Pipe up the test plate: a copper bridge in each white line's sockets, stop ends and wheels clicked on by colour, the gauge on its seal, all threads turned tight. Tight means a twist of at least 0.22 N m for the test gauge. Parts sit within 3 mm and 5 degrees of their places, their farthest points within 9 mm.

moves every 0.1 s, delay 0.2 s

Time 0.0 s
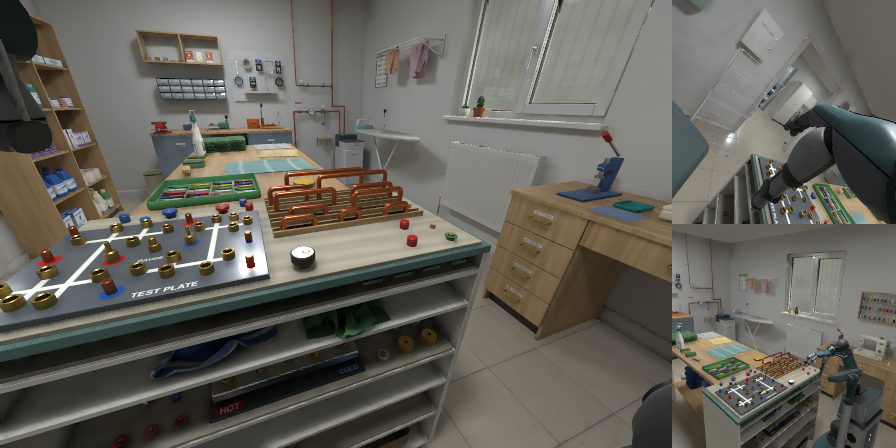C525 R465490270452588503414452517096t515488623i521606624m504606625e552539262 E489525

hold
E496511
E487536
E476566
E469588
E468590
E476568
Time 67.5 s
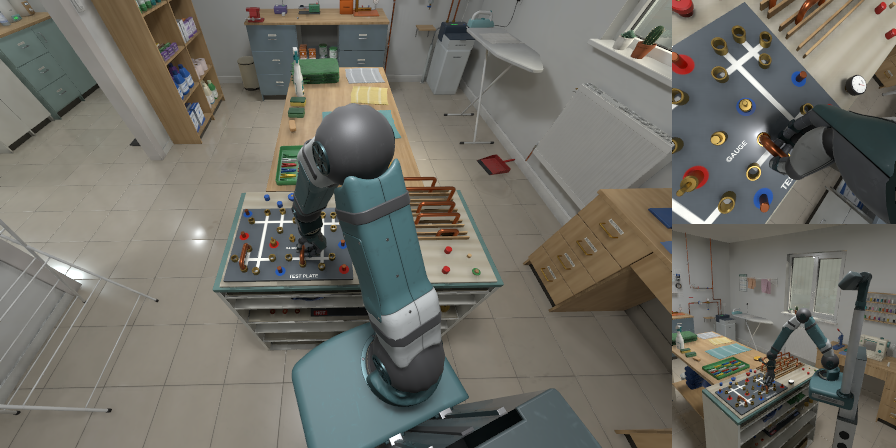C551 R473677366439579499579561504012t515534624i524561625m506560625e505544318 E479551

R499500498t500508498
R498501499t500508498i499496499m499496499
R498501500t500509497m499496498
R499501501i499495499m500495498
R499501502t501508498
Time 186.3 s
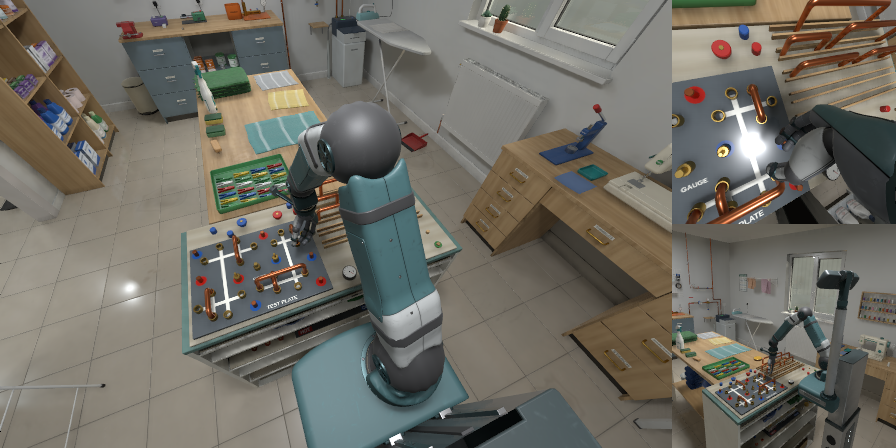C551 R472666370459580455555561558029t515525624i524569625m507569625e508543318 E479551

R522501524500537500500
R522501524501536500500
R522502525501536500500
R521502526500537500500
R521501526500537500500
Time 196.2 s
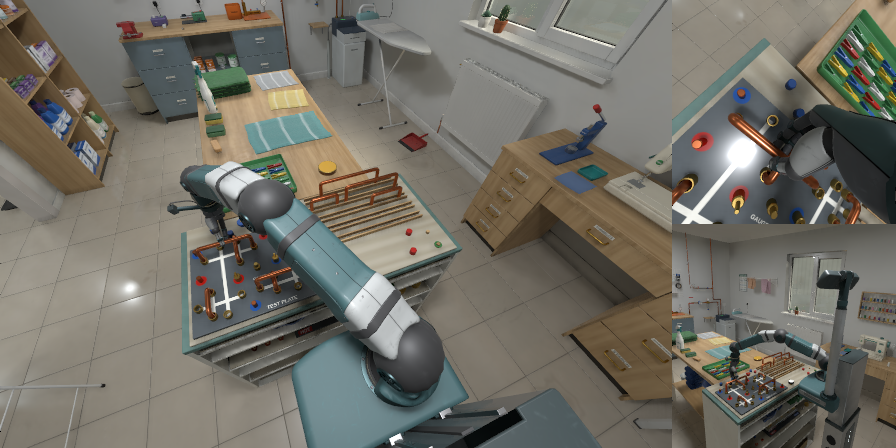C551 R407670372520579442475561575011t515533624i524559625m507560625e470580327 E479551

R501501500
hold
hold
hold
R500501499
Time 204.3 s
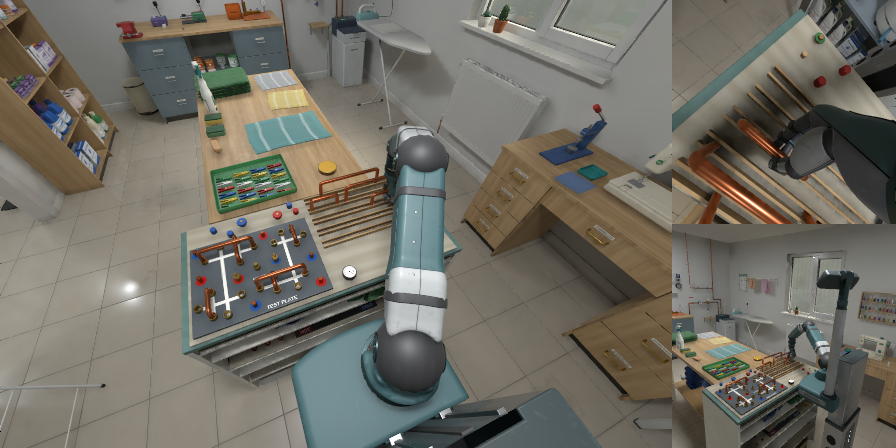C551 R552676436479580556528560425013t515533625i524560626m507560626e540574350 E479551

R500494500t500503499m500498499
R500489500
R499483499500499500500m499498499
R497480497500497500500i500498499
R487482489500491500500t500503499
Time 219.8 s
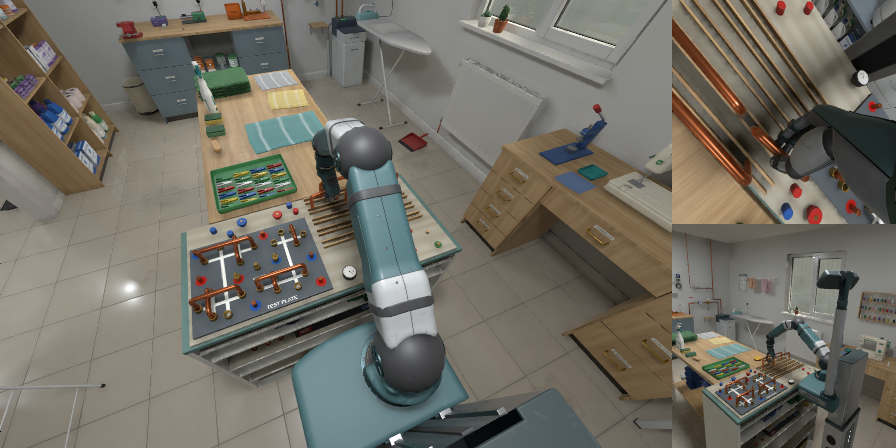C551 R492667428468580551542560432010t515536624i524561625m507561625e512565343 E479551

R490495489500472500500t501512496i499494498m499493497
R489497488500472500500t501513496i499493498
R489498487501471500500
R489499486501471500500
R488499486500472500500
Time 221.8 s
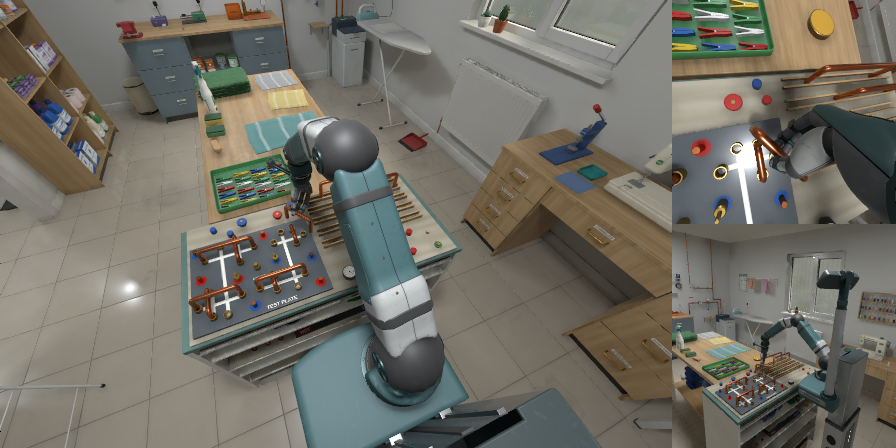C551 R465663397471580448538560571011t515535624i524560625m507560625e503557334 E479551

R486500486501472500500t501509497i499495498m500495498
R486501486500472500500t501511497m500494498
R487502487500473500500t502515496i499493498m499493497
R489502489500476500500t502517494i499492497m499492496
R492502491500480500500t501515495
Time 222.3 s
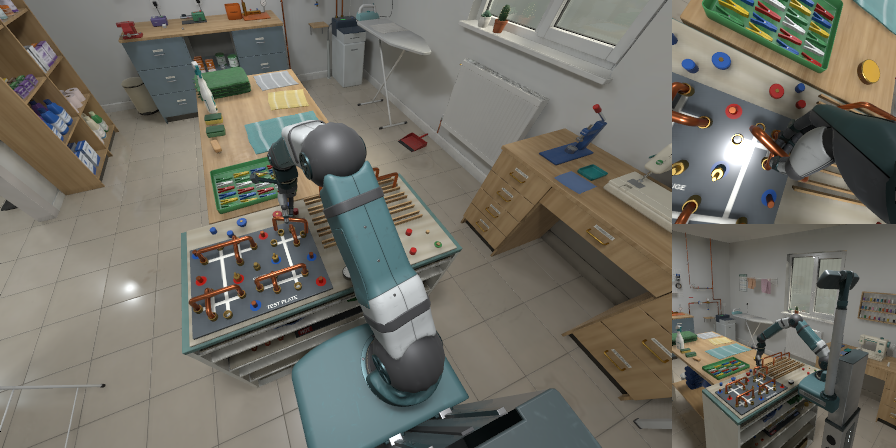C551 R458664390502581441497559580010t515535624i523560625m507560625e498557332 E479551

R495504494500485500500t501513496i499493498m500493497
R497505498500490500500t501512496i499494498
R499504500500494500500t501511497m500494498
R500502500500497500500t501510497i499495499
Rt501509497m499495498
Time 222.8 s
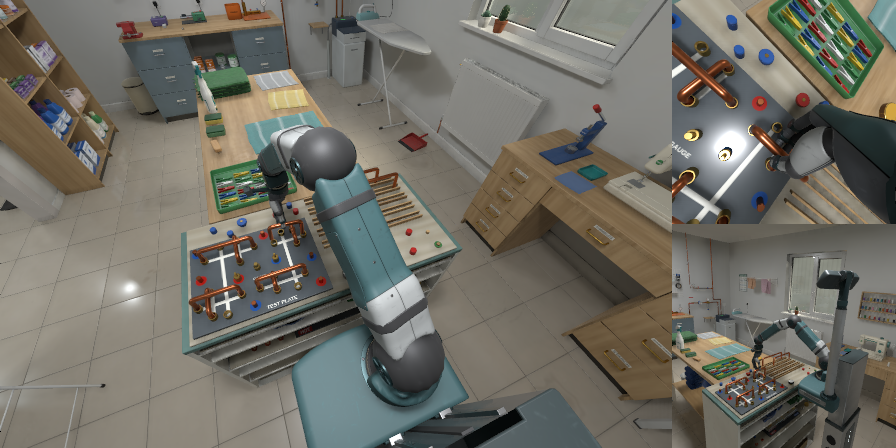C551 R455666386522581445470559575009t515536624i524560625m507560625e495558331 E479551

Rt501508498i499496499
R500500500500500500500t500506498i499497499m500496498
Rt500505499m500497499
Rt500504499i500498499
hold
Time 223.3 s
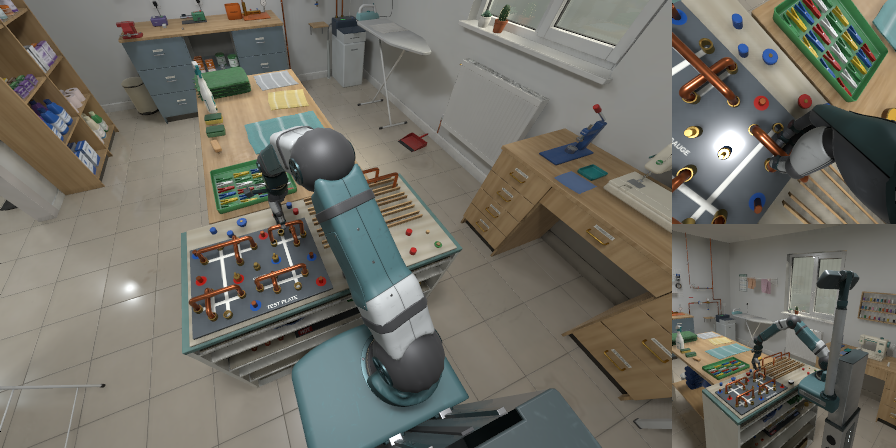C551 R455666386523581446468559574010t515535624i523560625m506560625e495559331 E479551

hold
R502502501500499500500m500497499
R503505501500498500500
R503505500
R501504500
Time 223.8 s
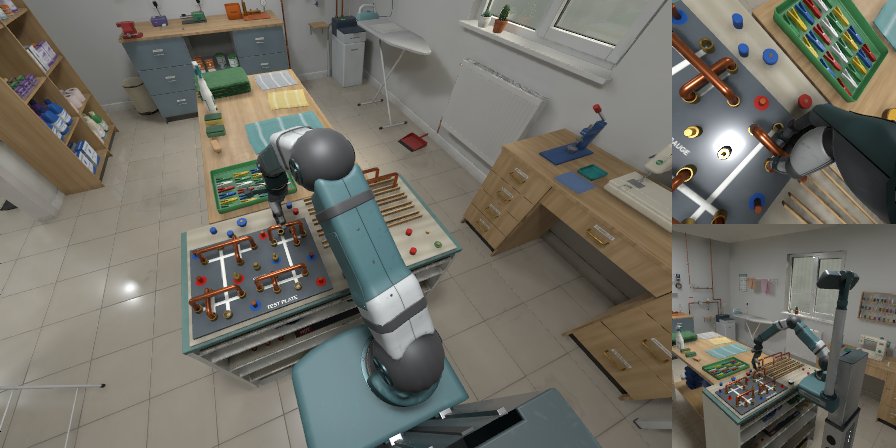C551 R456667386524581446468559574011t515534624i524560625m506560625e495559331 E479551

R500502500
R500502500
R501502501
hold
R500501502
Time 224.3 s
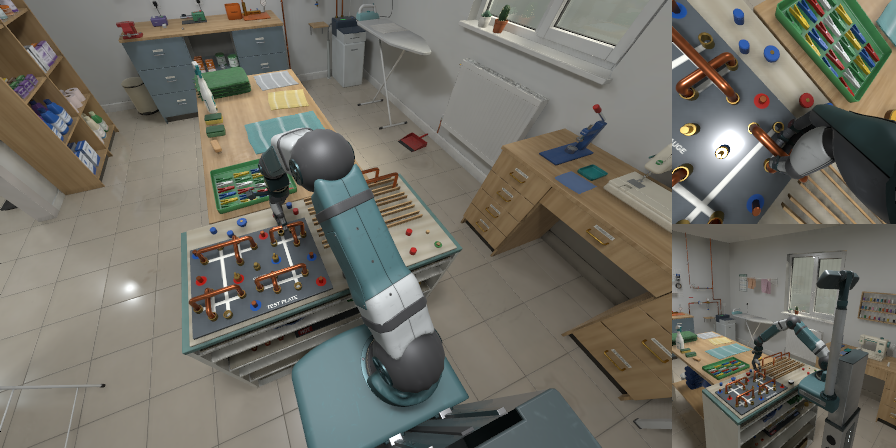C551 R456669386524581446467559573011t515534624i524560625m507560625e495560332 E479551

hold
R499500500
R499500498
R500501498
R501500499
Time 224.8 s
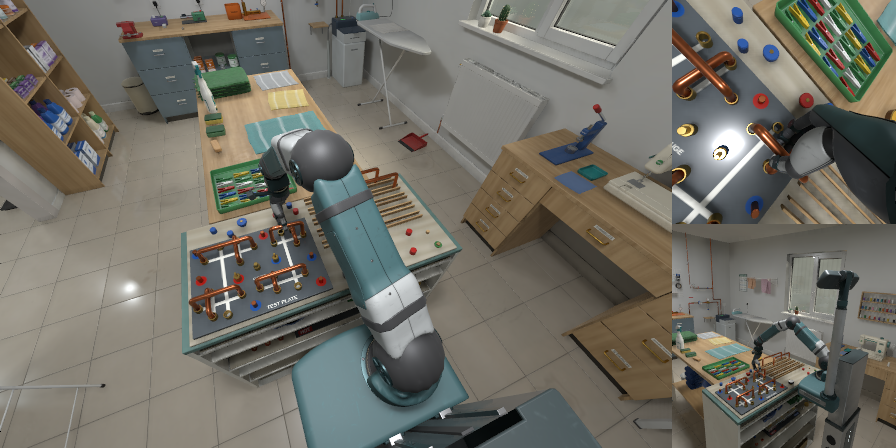C551 R456669386524581446467559573009t515535624i524559625m507559625e494560332 E479551

R502500501m500497499
hold
R500501502
R499501501t500502500i500499500
R498501499t500501500
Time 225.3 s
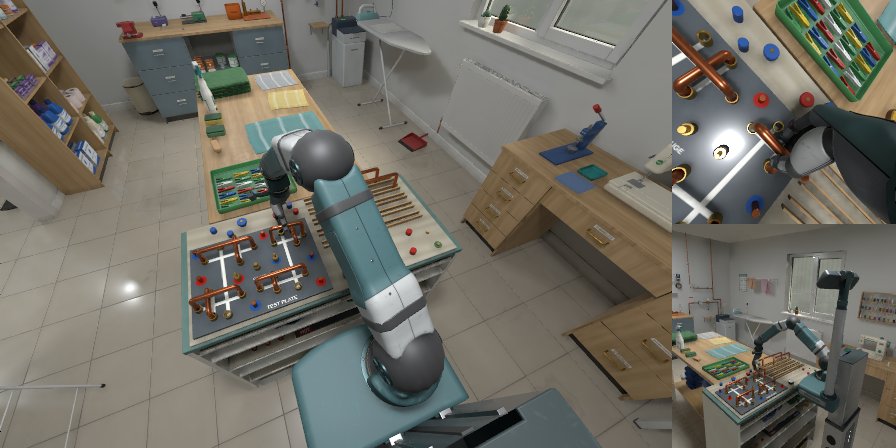C551 R456670386524581446467559573007t515537624i523559625m507558625e495560332 E479551

Rm500499499
R500500498m500499500
R502500499t501500500
R502500500i500500501m500499500
R502501502t500499500
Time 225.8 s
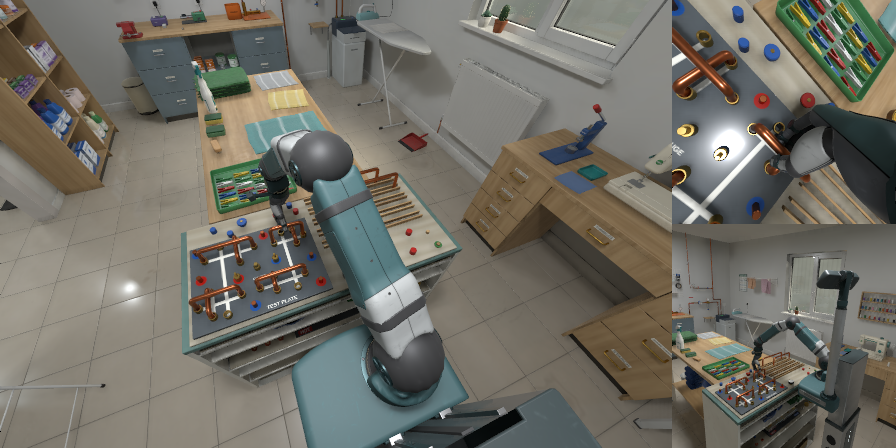C551 R456670386524581446467559573007t515537624i524559625m507558625e494561332 E479551

R500501502t499500500
R498501502
R498500499t500501500
R499501498i500499499
hold
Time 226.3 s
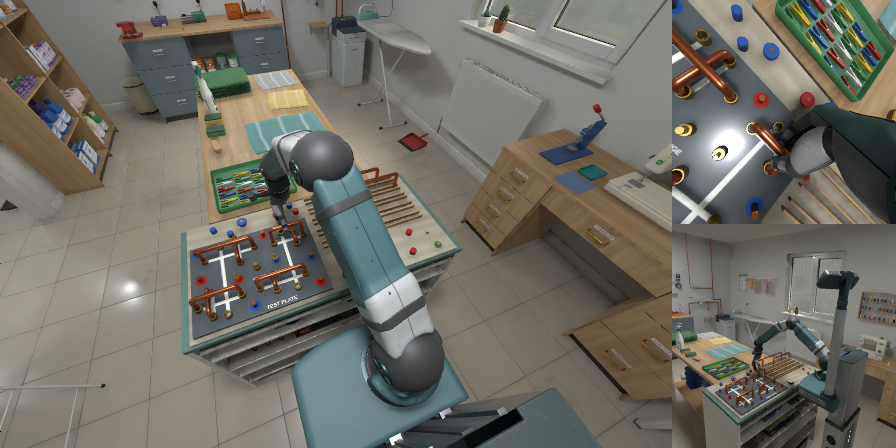C551 R456671387524581446467559573008t515536624i524559626m507558625e494561333 E479551

R501501500
hold
R501501500
Rt500498500i500501500m500501500
hold
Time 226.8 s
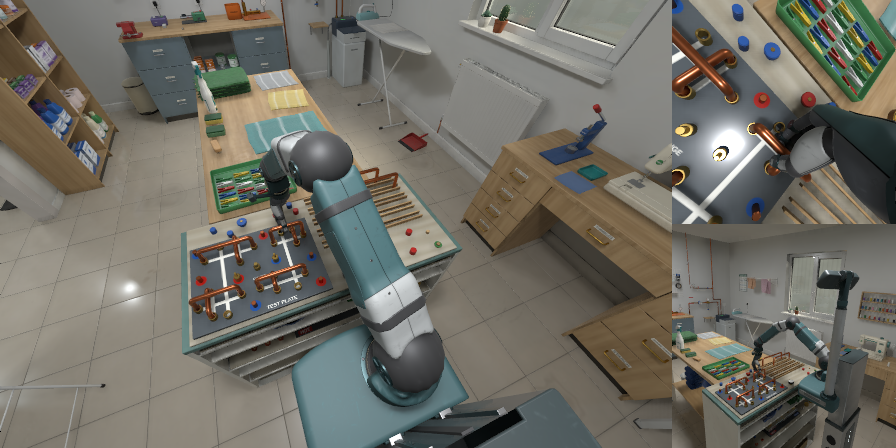C551 R456671386524581446467559573006t515537624i524558625m507558625e494561333 E479551

hold
Rt500498500i500502500m500503500
R500500500500499500500t500495500i500505500m500505500
Rt500493500i500507500m500507500
R500500500500501500500
R500498501500502500500
R500497503499503500500
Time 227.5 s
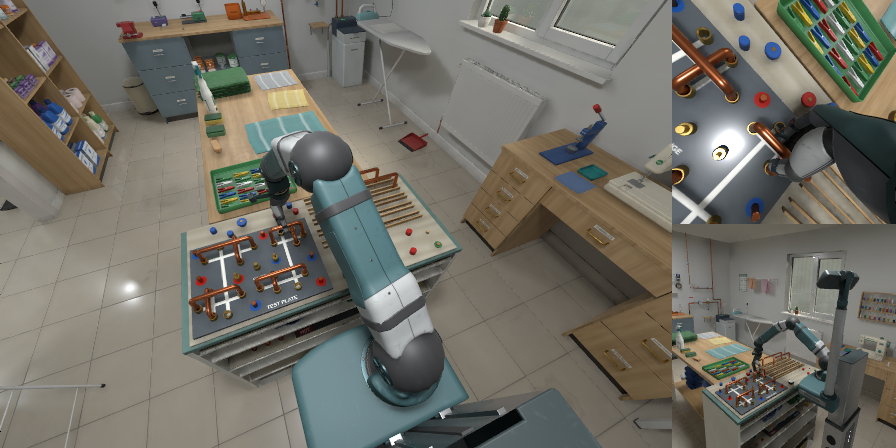C551 R456671386525581446466559573018t515531624i524563625m507563625e494561333 E479551

R500497503499503500500
R500498503499503500500
R500497503500503500500
R500497502500502500500
R500498501500501500500
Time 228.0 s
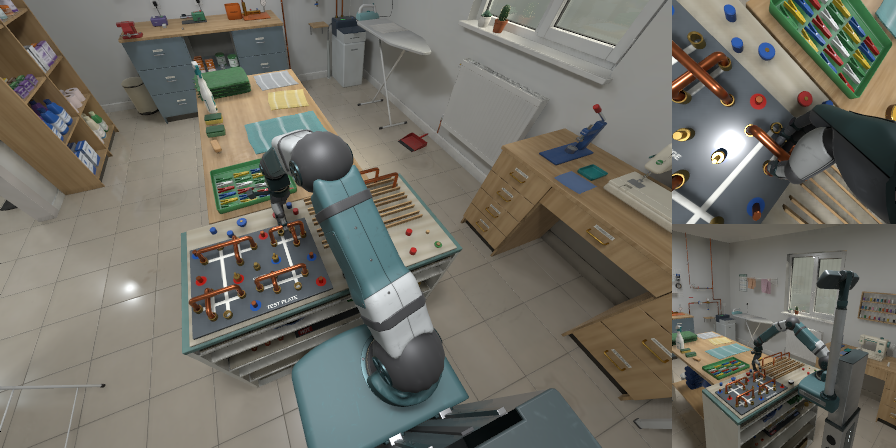C551 R456670387522580444471560574023t515528624i524566625m507566625e494561333 E479551

hold
hold
R500499500t500502500
R500499501t501509498i500497499m499497499
R500499501t500505500i500497500m500496500
hold
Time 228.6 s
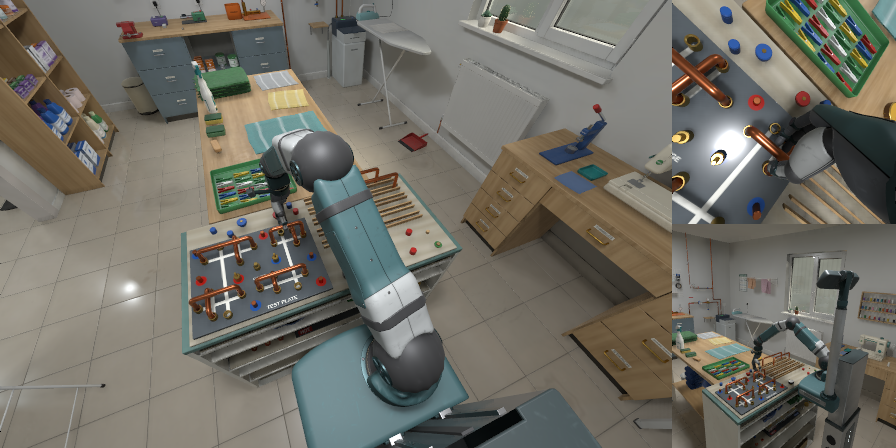C551 R456669388521580444472560575023t515528624i524566625m507566625e494561333 E479551

Rt500501501i500498501m500497501
Ri500497501m500497501
Rt499500500i500498500m500499500
Rt501515495i499494498m499493497
Rt503527488i498488495m499488493
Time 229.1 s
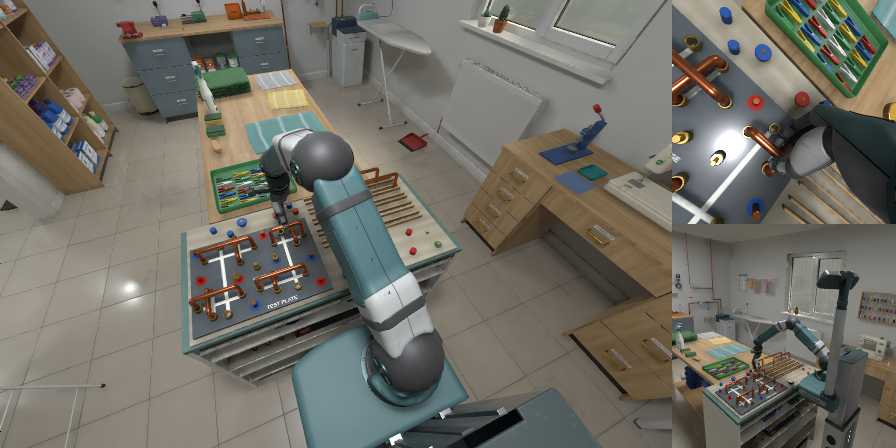C551 R456669388521580444472560575014t515533624i524562626m507562626e494561333 E479551

Rt503525489m499489494
Rt503522491m500489495
Rt502520493i498490497
Rt502519493m499489496
Rt502517493i499491497m499490496
Rt502515495i499492498m499492497
Rt502512496i499494498m500493497
Rt501511496i499495498
R501499499501500501500t501510497m500494498
R501499498503500502500
R501498497503499502500t501511496
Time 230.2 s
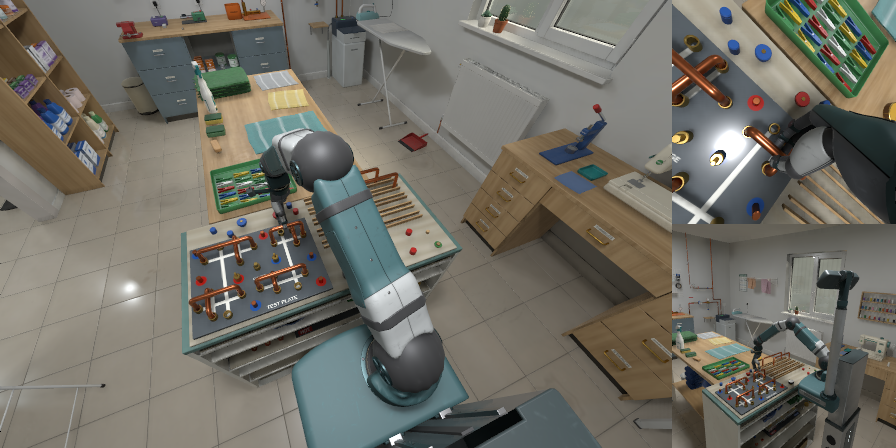C551 R456669388521580444472560575010t515536624i523561625m507561625e494561333 E479551

R502498497503499502500t501512496m499493497
R501498498504499502500
R501498497504499502500
Rt501512496i499494498
R501500499t502513496
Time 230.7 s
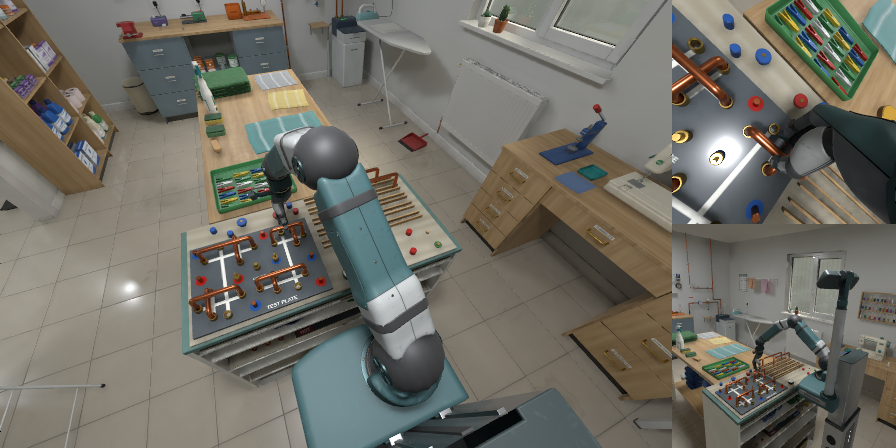C551 R457669387519584450468554578010t515536624i523561625m506561625e496558331 E479551

Rm500492497
R501500501
R500500502
R499500501
Rt501512496m499493497
R499501498
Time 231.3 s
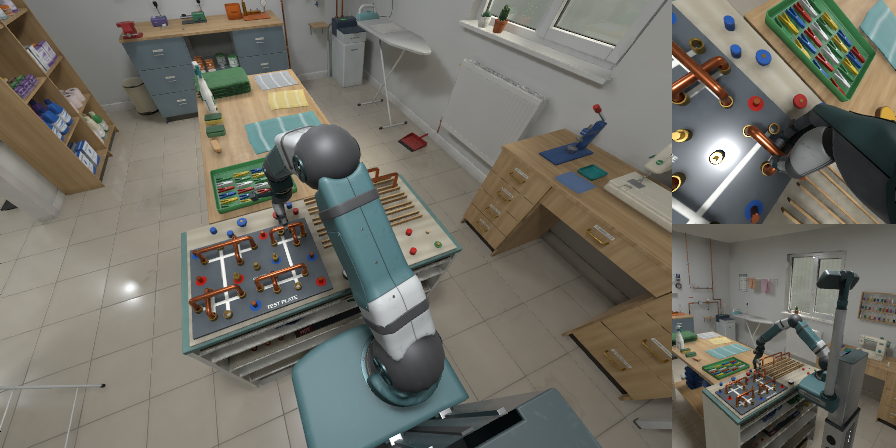C551 R457669387518585451468553579010t516536624i523561625m507561625e496557330 E479551

Rt501511496i500495499m500494497
R501500499m500494497
R502500500
R502500501
R500500502
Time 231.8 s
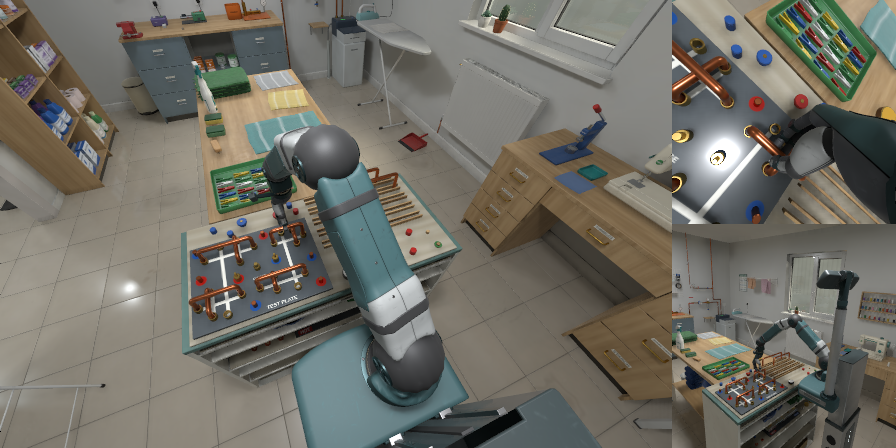C551 R457669387518585451468553579010t516536624i524562625m506561625e496557330 E479551

R499500502
R498501500
R498501498
R500500498
R502500498t501512496i499494498
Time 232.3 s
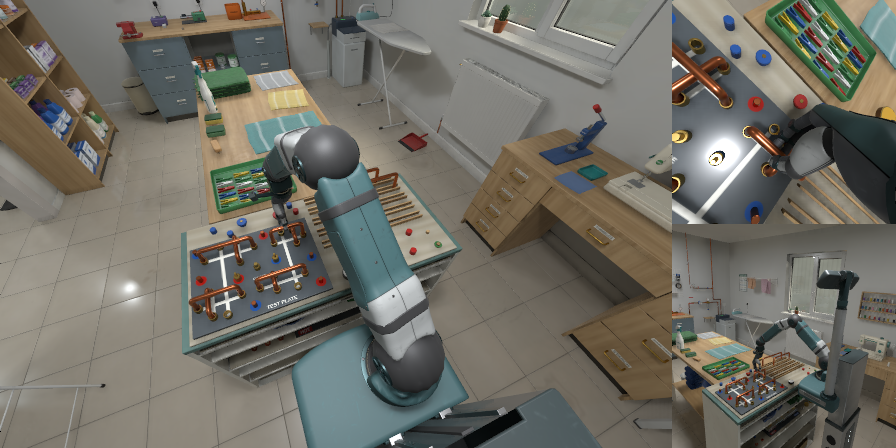C551 R456669387518585451468553579010t516536624i524561625m506561625e496557330 E479551

R502502500t500513496m500493497
R500502501
hold
hold
hold
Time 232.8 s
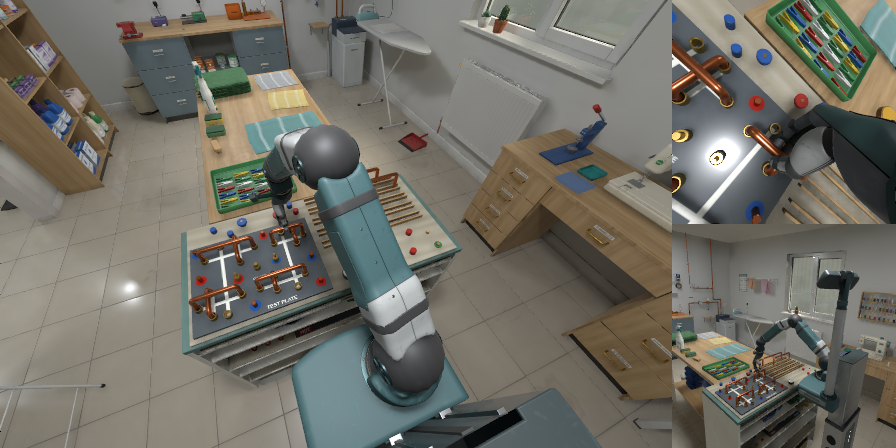C551 R457670387518585451468553579010t515535624i524561625m507560625e496557330 E479551

R500501500t501512496i499495498m499494498
R500502499
R500503499
R500503500
R500504501
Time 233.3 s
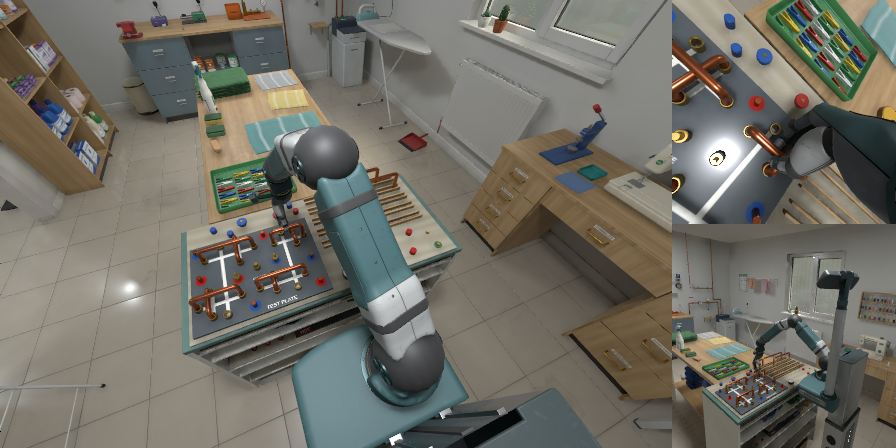C551 R456670387518585451468553579010t515535624i523561625m506560625e496557330 E479551

R499504501t501513495
R499503500
R499502499
R500502499t501516495i499494498m500493497
R501503499t502517494i499493498m500492497
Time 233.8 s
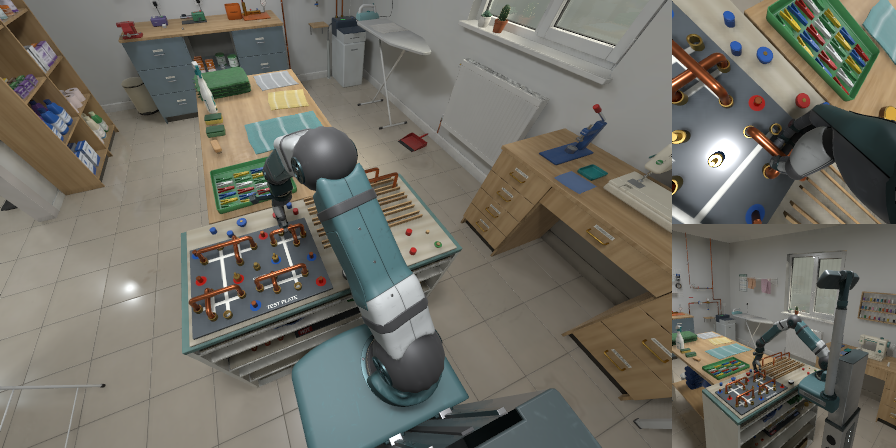C551 R456672387518585451468553579010t515535624i523561625m506560625e495558331 E479551

Rt502518494
hold
R500502500t501517494
Rt501516495
Rt501515495i499494498m499493497
Rt501514495i500495498m499494497
Rt501513496i500496499
Rm500495498
Rt500510497i499497499m500496498
R500501499t500503499i500499499m500499499
R500500499t500499500i500501500m500501500
R500499500t500497500i500503500m500503500
R499497501t500495500i500505500m500505500
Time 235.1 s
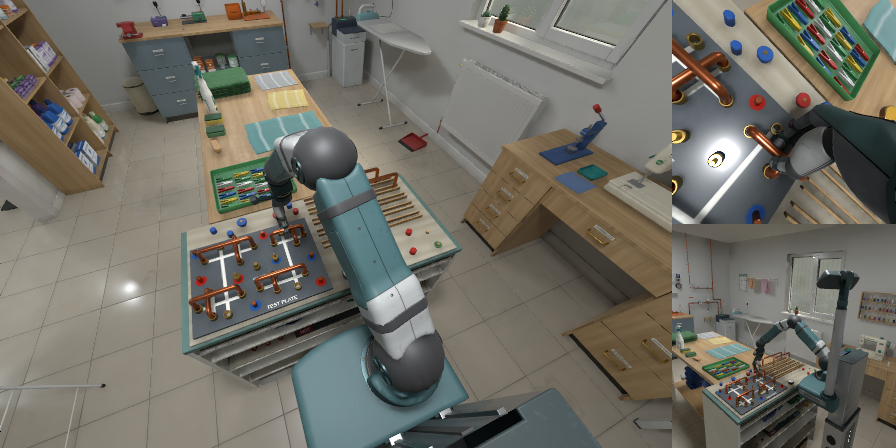C551 R456672387518585451468553579011t515535624i524561625m506560625e495558331 E479551

R498494503t500492500i500507500m500506500
R498491505500501500500t500494500i500503500
R499483507500505500500
R502476509500511501500
R511478512499521501500i500500501
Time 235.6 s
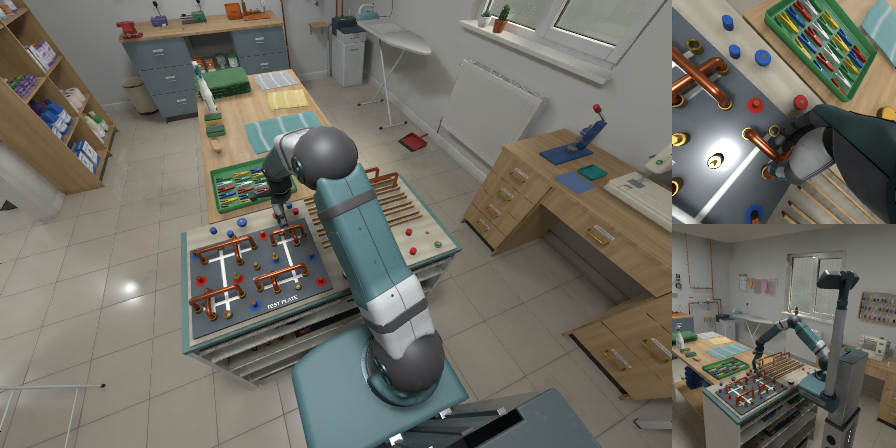C551 R456669388518585450469553579026t515526624i524568625m507567625e496558331 E479551

R521485514498529501500t500499501i500502501m500501501
R529491517498534501500t500499500
R533495519498536501500i500501500
R536497520498537501500
R537499520498537501500
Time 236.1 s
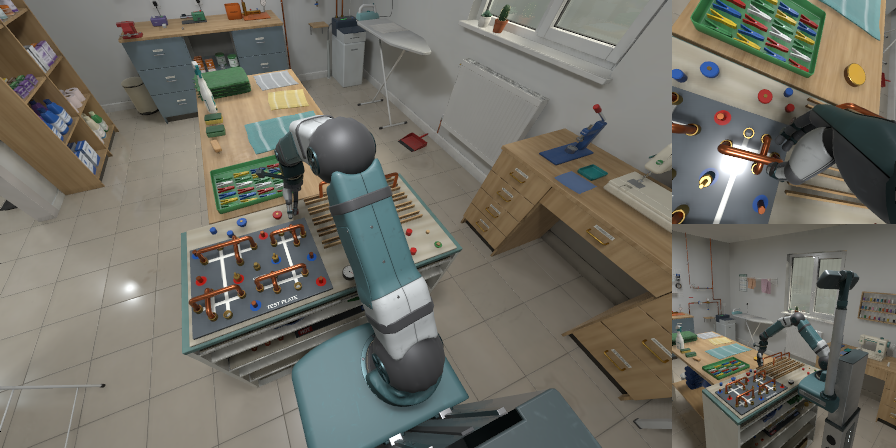C551 R463661394494584446502554584028t515525625i524569626m507569626e502554330 E479551

R538500520499536501500
R538501521499536501500
R539501521499537501500
R539502520499537501500
R538501520499536501500
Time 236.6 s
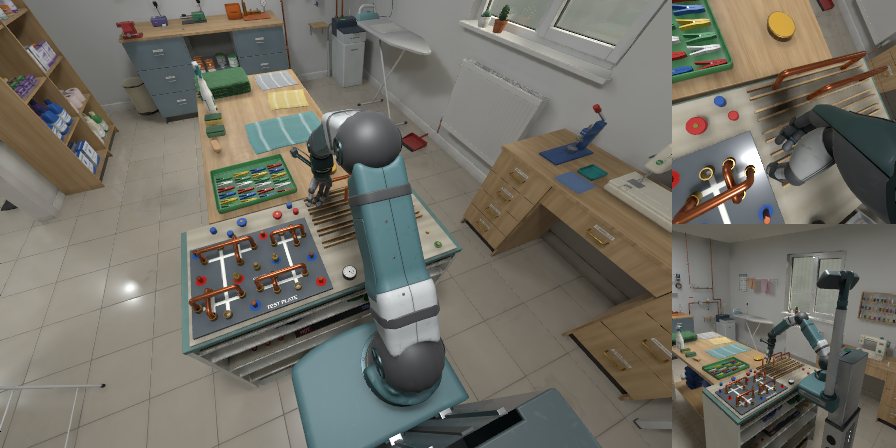C551 R483660406456581463556558559029t515525624i524569626m507569626e512554334 E479551

R538501520499536501500
R538501520499537501500
R538502521499537501500
R538502521499537501500
R537501521499537501500
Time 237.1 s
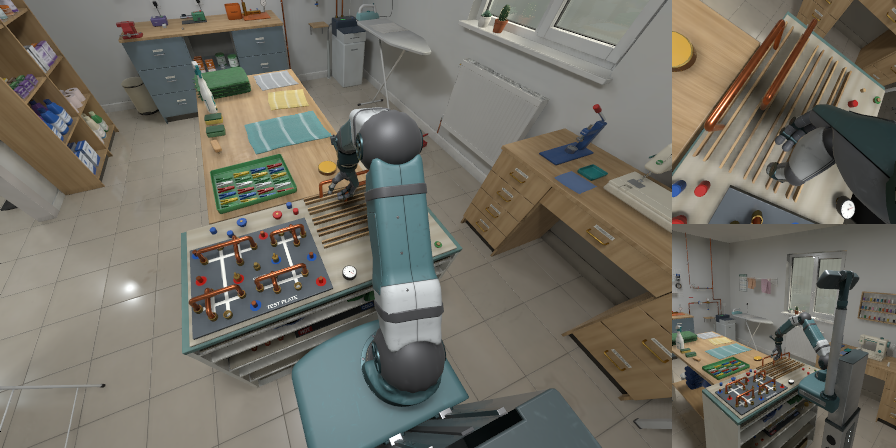C551 R503660418440580498579560509029t515525624i524569626m507569626e520555337 E479551

R537501521499536501500
R537501521499536501500
R537502522499537501500
R536502522499537501500
R533503521499534500500
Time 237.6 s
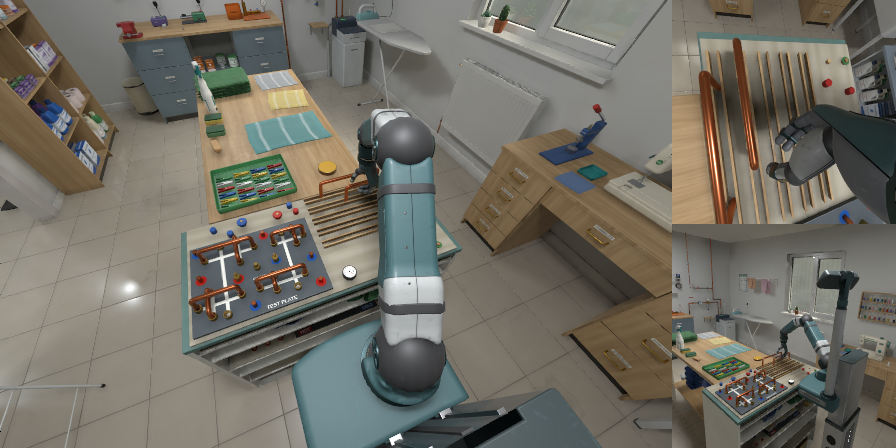C551 R523661431450579535566561457029t515525624i524569626m507569626e528561342 E479551

R530504518499531500500
R521505513499524500500
R513505509500517500500
R506505505500510500500
R502504501500505500500
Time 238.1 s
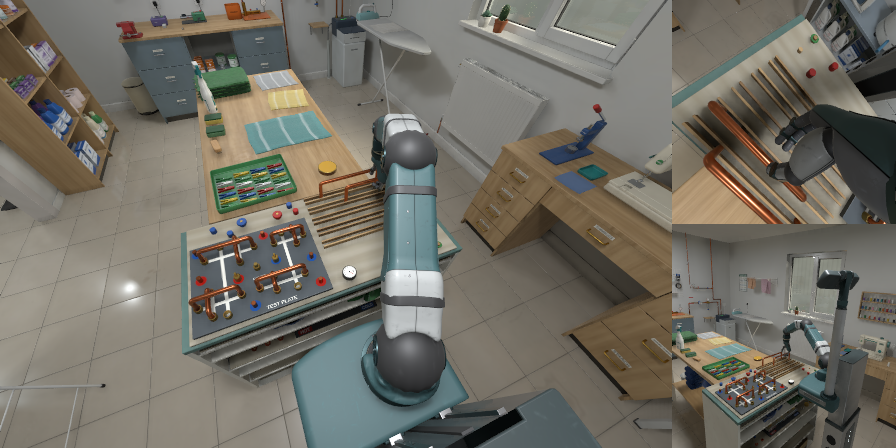C551 R539663441475580554533560427029t515525624i524569626m507569626e534571349 E479551

R500502500500502500500
hold
R500500500
hold
hold
hold
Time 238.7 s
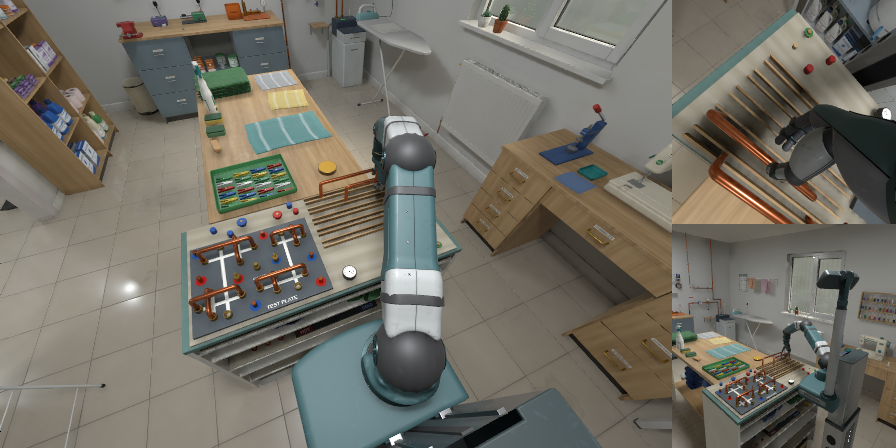C551 R541665442479580556528560425029t515525624i524569626m507569626e534573350 E479551

R499502502
R498505504
R497508506
R496509507
R497509507
R498508506t500505501i500495500m500494500
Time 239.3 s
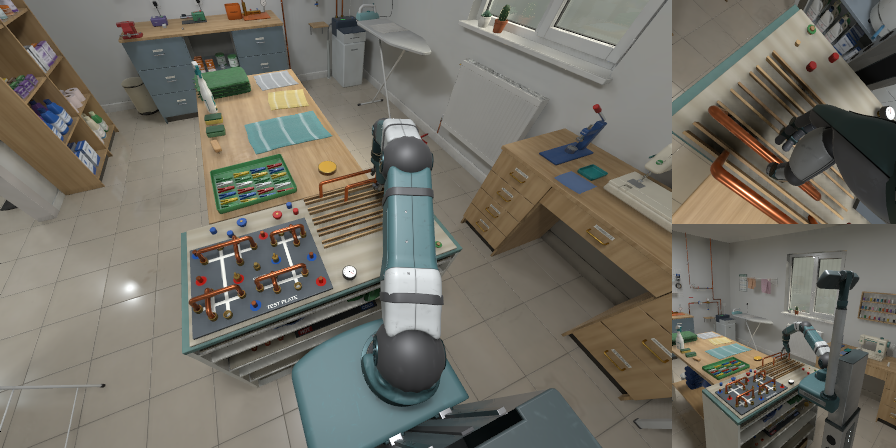C551 R540667444479580556528560425029t515525624i524569626m507569626e534575351 E479551

R498506504t500510501
R499504503t500505500i500494500m500494500
Rt500506500i500494500m500494500
Rt500502499i500499499m500499499
Rt501510497i499496499m500496498
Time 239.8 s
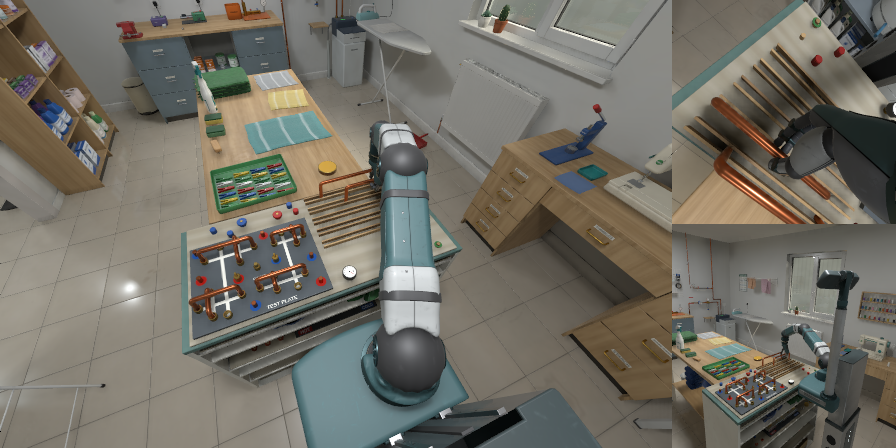C551 R539670446479580556528560425016t515532625i524563626m507562626e533580354 E479551

Rt502516495i499494498m499493497
Rt502519493i499491497m499490496
Rt502521492i498489496m499488495
Rt502515495i499492498m500492497
R500499500500499500500t501505499i500498500m500497499
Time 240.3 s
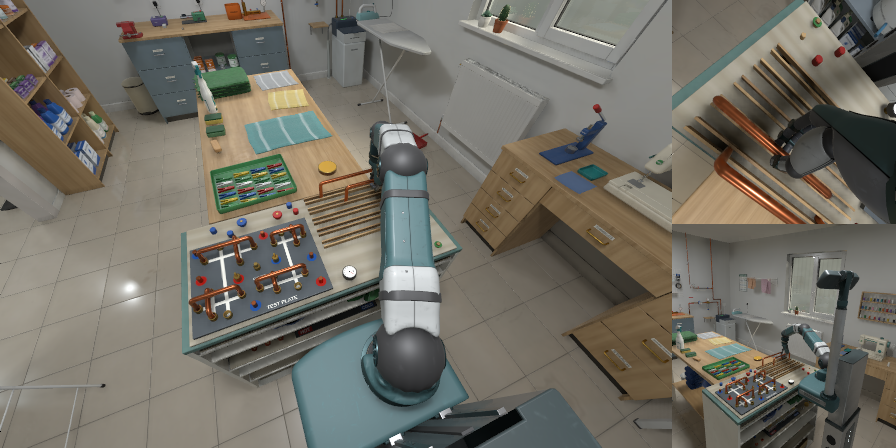C551 R539670446479580556528560425009t515537624i524560625m506560625e533580354 E479551

Rt500499500i500502500m500501500
Rt500497500i500504500m500504500
Rt500496500i500505500m500505500
R500499499
Rt500502500i500495500m500495500
Rt500503500i500495500m500494500
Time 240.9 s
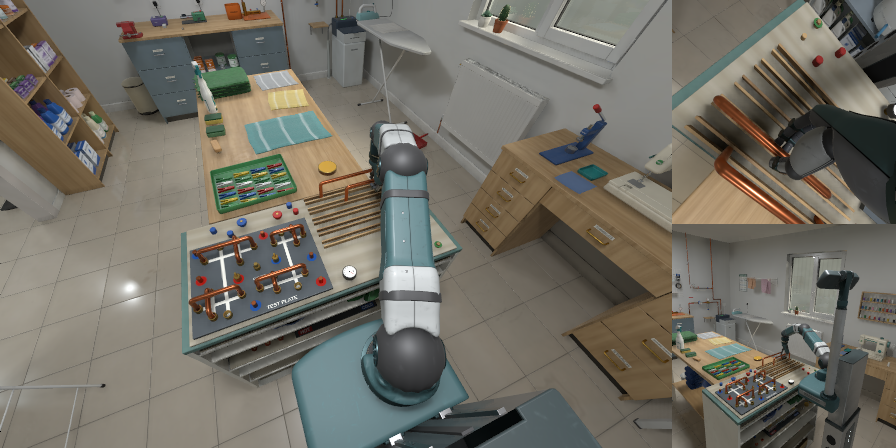C551 R539670446478580556529560425016t515533624i524564625m507564625e534580354 E479551

Ri500494500m500494500
Rt500505499i499498499m500498499
Rt501515495i499495498m499495497
Rt502521492i498492497m499492495
Rt502517494i499493497
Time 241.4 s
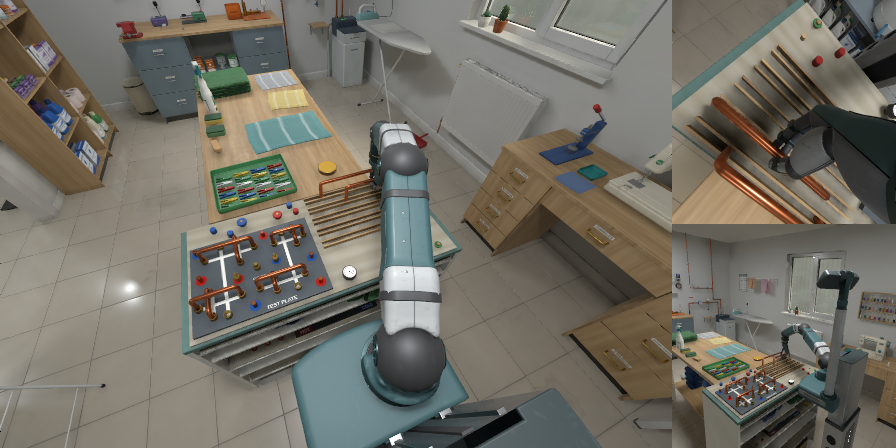C551 R539670446478580556529560425012t515533625i524561626m507560626e534580354 E479551

Rt502518494i499491497m500491496
Rt502519493i499490497m500490496
Rt503520492
hold
Rt502518493i498491497
Rt501516494m499491496
Rt501515495i498492498m499492497
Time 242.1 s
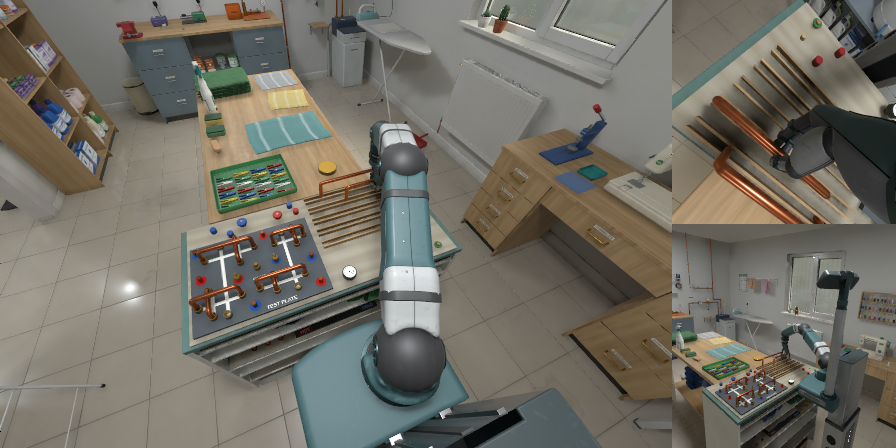C551 R539670446478580556529560425010t515536624i524561625m507561625e533580354 E479551

R500497500
R500493500t502514495
R500486500t502513495i499493497
R499481499t501512496m499493497
R496477495500497500500t501511496m499494497
R492476491500493500500t501513496m500493497
R484478482500489500500t501516495i499492498m500492497
